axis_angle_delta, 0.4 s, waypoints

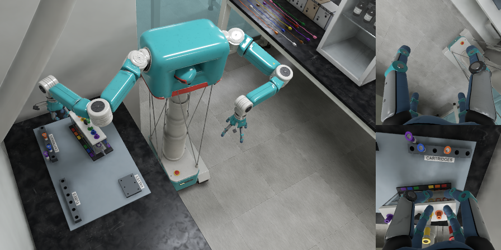R 5 -671 210, -2 0 -100, -80 59 1, 33, tips 0 -23 123, 23 0 123, 0 23 123, -24 0 123. L 394 138 153, 0 0 -100, 0 -100 0, 126, tips 0 73 123, 73 0 123, 0 -73 123, -73 0 123. Base. Camera 1141 -642 1483, -52 33 -79, 44 89 9

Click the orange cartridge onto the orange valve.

right position: -1.7 -10.5 -11.3; rotation: 0.10 -0.20 -0.98 4.6; gripper: 3.3; thumb: 0.0 0.1 0.0; index: 0.0 0.0 0.0; middle: 0.0 0.0 0.0; ring: 0.0 0.0 0.0
left position: -0.1 0.0 -0.1; rotation: 0.48 0.87 0.04 0.1
base: 0.0 0.0 0.0
